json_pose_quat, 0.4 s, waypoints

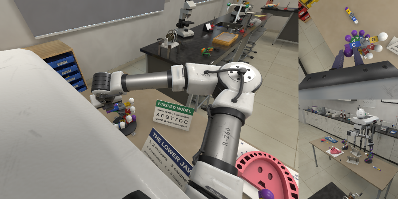R 404 491 224, 17 47 -87, 94 -35 -1, 28. Base. Head 44 43. Camera 230 57 661, 53 51 -68, 69 -72 0
{"arm": {"position": [0.404, 0.491, 0.224], "rotation": [0.152, -0.795, -0.548, -0.209], "gripper": 0.028}, "base": [0.000, 0.000, 0.000], "head": [0.765, 0.750]}

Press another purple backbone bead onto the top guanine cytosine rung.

{"arm": {"position": [0.405, 0.502, 0.220], "gripper": 0.018}}
